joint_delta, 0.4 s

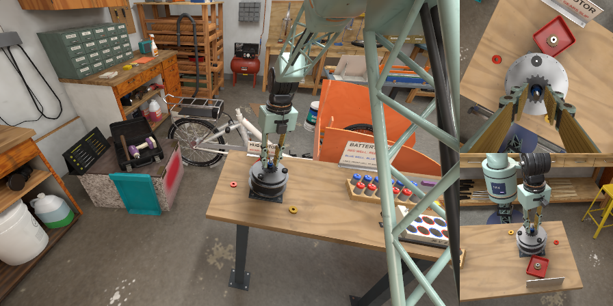R joints -24 37 97 0 46 -7, 760 326 174, 0 0 -100, 52 -85 0, 37. Torso joints 148. Base. Camera 61 241 732, 74 29 -60, 36 -93 0

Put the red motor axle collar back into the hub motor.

R499473481500544501511 B500500500
